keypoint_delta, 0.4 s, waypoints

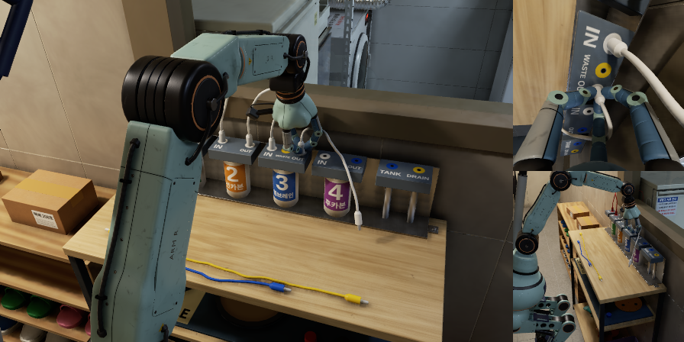R 73 549 887, 15 96 21, 54 -26 80, 8, tips 0 -11 145, 10 7 145, -10 7 146. Base. Camera 718, -3 57 82, 100 5 0

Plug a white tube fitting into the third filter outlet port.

R501495501484507477515492523t500530479i465477465m537477464 B500500500
